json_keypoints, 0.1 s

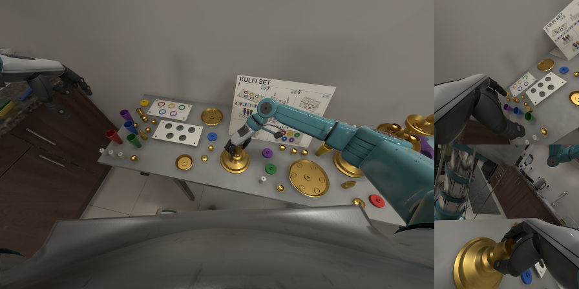R 408 -108 104, 0 0 -100, -33 94 0, 37, tips 15 20 124, 24 72 125, 6 72 125. L 410 350 395, 0 0 -100, -98 20 0, 50, tips 15 -2 125, 15 -91 126, 6 -43 74. Base. Head -3 59. Camera 99 -3 662, 52 -3 -85, -5 -100 0
{"right": {"points": [407.9, -108.0, 224.4, 417.7, -135.1, 104.5, 398.7, -81.5, 104.3], "thumb": [14.8, 20.1, 124.2], "index": [24.1, 71.9, 125.4], "middle": [6.1, 72.1, 125.0]}, "left": {"points": [410.4, 350.5, 514.6, 376.0, 357.2, 394.6, 444.8, 343.6, 394.6], "thumb": [15.4, -2.1, 124.6], "index": [15.1, -91.3, 125.7], "middle": [6.2, -43.3, 74.3]}, "base": [0.0, 0.0, 0.000], "head": [-0.048, 1.024]}

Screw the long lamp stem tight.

{"right": {"points": [407.9, -107.7, 224.9, 410.1, -129.0, 104.9, 406.2, -87.0, 104.8], "thumb": [18.4, 57.2, 110.7], "index": [21.2, 51.0, 119.4], "middle": [5.4, 52.2, 117.1]}, "left": {"points": [410.3, 350.7, 514.4, 375.9, 357.4, 394.4, 444.7, 343.8, 394.4], "thumb": [15.4, -2.7, 124.6], "index": [15.0, -91.4, 125.7], "middle": [6.2, -43.2, 74.3]}}
